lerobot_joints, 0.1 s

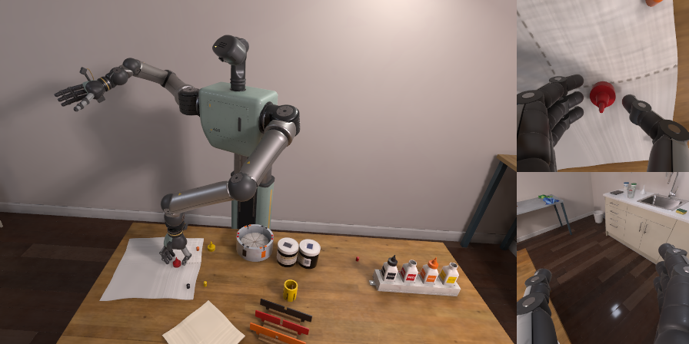R joints 87 126 -57 135 -47 -9 -155, 437 -559 608, 92 -22 -34, -22 -97 3, 126, tips 0 -75 145, 23 74 147, 0 74 147, -23 74 147. L joints 68 3 -104 73 -66 -17 78, 461 -47 32, 0 -5 -100, -16 99 -5, 48, tips 0 33 145, 23 -32 147, 0 -32 147, -23 -32 146. Torso joints 831. Base. Camera 1171 663 1007, -78 -39 -49, -46 88 5
{"right_j1.pos": 87.2, "right_j2.pos": 125.7, "right_j3.pos": -57.5, "right_j4.pos": 134.7, "right_j5.pos": -46.7, "right_j6.pos": -8.9, "right_j7.pos": -154.6, "right_grip.pos": 100, "right_thumb_x.pos": 0.0, "right_thumb_y.pos": -75.3, "right_thumb_z.pos": 145.1, "right_index_x.pos": 23.0, "right_index_y.pos": 73.6, "right_index_z.pos": 146.7, "right_middle_x.pos": 0.0, "right_middle_y.pos": 73.6, "right_middle_z.pos": 146.7, "right_ring_x.pos": -23.0, "right_ring_y.pos": 73.6, "right_ring_z.pos": 146.7, "left_j1.pos": 67.5, "left_j2.pos": 2.9, "left_j3.pos": -104.3, "left_j4.pos": 73.3, "left_j5.pos": -66.0, "left_j6.pos": -16.5, "left_j7.pos": 78.3, "left_grip.pos": 38, "left_thumb_x.pos": 0.0, "left_thumb_y.pos": 33.4, "left_thumb_z.pos": 144.7, "left_index_x.pos": 23.0, "left_index_y.pos": -31.6, "left_index_z.pos": 146.6, "left_middle_x.pos": 0.0, "left_middle_y.pos": -31.9, "left_middle_z.pos": 147.0, "left_ring_x.pos": -23.0, "left_ring_y.pos": -31.6, "left_ring_z.pos": 146.3, "t1.pos": 831.3, "forward.pos": 0.0, "left.pos": 0.0, "turn_left.pos": 0.0}

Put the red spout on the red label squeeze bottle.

{"right_j1.pos": 87.2, "right_j2.pos": 125.7, "right_j3.pos": -57.5, "right_j4.pos": 134.8, "right_j5.pos": -46.7, "right_j6.pos": -8.9, "right_j7.pos": -154.6, "right_grip.pos": 100, "right_thumb_x.pos": 0.0, "right_thumb_y.pos": -75.3, "right_thumb_z.pos": 145.1, "right_index_x.pos": 23.0, "right_index_y.pos": 73.6, "right_index_z.pos": 146.8, "right_middle_x.pos": 0.0, "right_middle_y.pos": 73.6, "right_middle_z.pos": 146.8, "right_ring_x.pos": -23.0, "right_ring_y.pos": 73.6, "right_ring_z.pos": 146.8, "left_j1.pos": 66.6, "left_j2.pos": 2.6, "left_j3.pos": -104.8, "left_j4.pos": 71.9, "left_j5.pos": -64.7, "left_j6.pos": -16.8, "left_j7.pos": 77.1, "left_grip.pos": 31, "left_thumb_x.pos": 0.0, "left_thumb_y.pos": 29.5, "left_thumb_z.pos": 144.2, "left_index_x.pos": 23.0, "left_index_y.pos": -29.6, "left_index_z.pos": 146.1, "left_middle_x.pos": 0.0, "left_middle_y.pos": -29.0, "left_middle_z.pos": 146.4, "left_ring_x.pos": -23.0, "left_ring_y.pos": -29.7, "left_ring_z.pos": 146.3, "t1.pos": 831.4, "forward.pos": 0.0, "left.pos": 0.0, "turn_left.pos": 0.0}
